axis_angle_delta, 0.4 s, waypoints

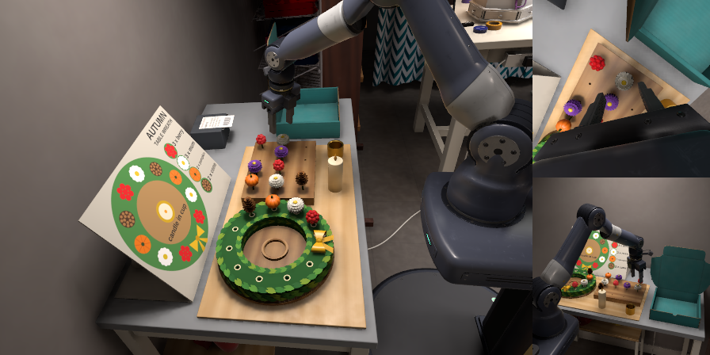R 548 -271 130, 10 -7 -99, -60 -80 0, 60. Base. Camera 368 629 695, 21 -74 -64, -98 -17 -12

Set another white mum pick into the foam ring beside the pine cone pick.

position: -0.1 -1.0 -1.0; rotation: -0.98 -0.21 0.00 0.7
base: 0.0 0.0 0.0
